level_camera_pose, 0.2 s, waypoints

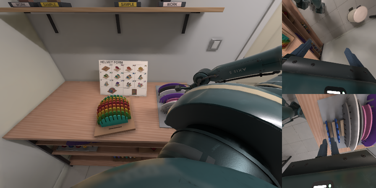R 262 421 360, 0 100 0, 5 0 100, 13. L -404 127 -147, -1 100 0, -71 0 -71, 110. Base. Head -45 41. Camera 585, 0 65 76, 100 0 0
R566605340500600500505500600013 L399532213499600500429500429110 B500500500 E500500

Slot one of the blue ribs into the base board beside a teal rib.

R568612339501600500506500600013
